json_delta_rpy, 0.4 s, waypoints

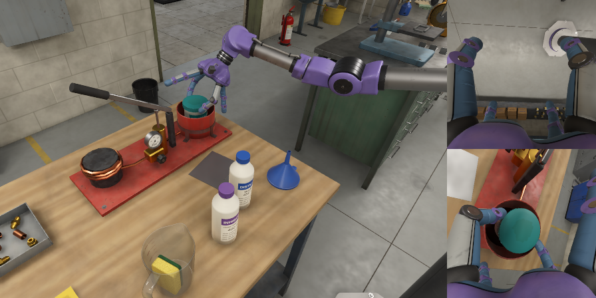R 824 -603 142, 56 25 -79, 41 -91 0, 92, tips 0 -56 180, 145 0 158, 0 56 180, -145 0 158. L 444 406 299, 0 0 -100, 0 -100 0, 195, tips 0 110 179, 110 0 179, 0 -110 179, -110 0 179. Camera 799 361 747, -7 -75 -66, -100 7 3

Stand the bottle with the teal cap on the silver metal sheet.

{"right": {"position": {"x": 0.0, "y": -0.2, "z": 4.3}, "grip": 0.38, "thumb": {"thumb_x": 0.0, "thumb_y": 27.1, "thumb_z": -9.9}, "index": {"index_x": -13.5, "index_y": 0.0, "index_z": 10.6}, "middle": {"middle_x": 0.0, "middle_y": -39.2, "middle_z": -14.8}, "ring": {"ring_x": 12.0, "ring_y": 0.0, "ring_z": 9.1}}, "left": {"position": {"x": 0.1, "y": 0.0, "z": 0.1}}}
